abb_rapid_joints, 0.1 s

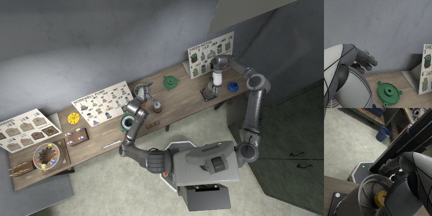R joints 91 42 -124 58 -39 90 16, 615 -244 168, 1 1 -100, -100 4 -1, 104, tips 8 -15 130, 25 118 132, 7 118 132, -11 118 129. L joints 10 36 1 139 47 -77 71, 556 241 291, 19 -74 -64, -97 -26 1, 104, tips 8 15 130, 25 -117 132, 7 -117 133, -12 -118 128. Torso joints 813. Base. Camera 97 202 1436, 28 -1 -96, -7 -100 -1
T_ROB_R: MoveAbsJ [91.1,41.7,-123.9,57.5,-38.6,90.4,16.5], vmax, fine, tool0;
T_ROB_R: g_MoveTo 103.7;
T_ROB_R: Set_thumb [8.2,-14.9,130.2];
T_ROB_R: Set_index [24.9,117.8,132.3];
T_ROB_R: Set_middle [6.6,118.1,132.5];
T_ROB_R: Set_ring [-11.0,118.4,128.9];
T_ROB_L: MoveAbsJ [9.7,36.0,1.1,138.8,46.6,-76.9,70.7], vmax, fine, tool0;
T_ROB_L: g_MoveTo 103.7;
T_ROB_L: Set_thumb [8.2,14.8,130.4];
T_ROB_L: Set_index [25.3,-117.3,131.7];
T_ROB_L: Set_middle [6.8,-117.3,132.7];
T_ROB_L: Set_ring [-11.7,-117.9,128.4];
Set_torso [813.1];
Set_base [0.0,0.0,0.0];

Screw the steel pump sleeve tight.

T_ROB_R: MoveAbsJ [93.8,37.9,-124.9,58.4,-49.1,92.8,1.4], vmax, fine, tool0;
T_ROB_R: Set_thumb [8.0,-14.9,130.2];
T_ROB_L: Set_thumb [8.3,15.2,129.7];
T_ROB_L: Set_index [25.3,-117.6,131.6];
T_ROB_L: Set_ring [-11.7,-117.3,128.9];
